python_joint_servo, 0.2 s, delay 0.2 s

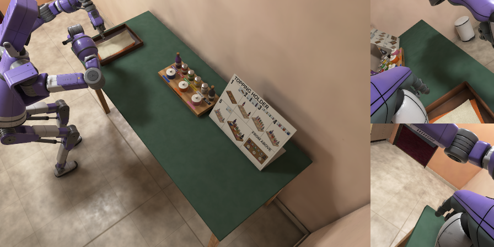R joints 121 35 -68 118 100 -71 -7, 409 25 153, 1 1 -100, 0 100 1, 72, tips 15 -12 123, 16 106 123, 6 44 75, -10 40 66. L joints 119 30 -61 75 104 -86 -44, 582 64 153, 0 -1 -100, 0 100 -1, 71, tips 15 12 123, 15 -104 124, 6 -43 74, -10 -40 66. Torso joints 276. Base. Camera 164 -1398 1367, 31 42 -85, 79 -61 -1
right.servo_j([2.114, 0.607, -1.192, 2.061, 1.743, -1.244, -0.120])
right.gripper.move(0.072)
right.move_thumb(0.015, -0.012, 0.123)
right.move_index(0.016, 0.106, 0.123)
right.move_middle(0.006, 0.044, 0.075)
right.move_ring(-0.010, 0.040, 0.066)
left.servo_j([2.072, 0.517, -1.068, 1.301, 1.820, -1.504, -0.774])
left.gripper.move(0.071)
left.move_thumb(0.015, 0.012, 0.123)
left.move_index(0.015, -0.104, 0.124)
left.move_middle(0.006, -0.043, 0.074)
left.move_ring(-0.010, -0.040, 0.066)
torso.move(0.276)
base.move(0.000, 0.000, 0.000)

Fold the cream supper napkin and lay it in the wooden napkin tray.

right.servo_j([2.112, 0.606, -1.193, 2.051, 1.744, -1.245, -0.129])
left.servo_j([2.072, 0.510, -1.070, 1.284, 1.819, -1.506, -0.783])
left.move_index(0.015, -0.106, 0.123)
base.move(-0.086, 0.000, -0.001)
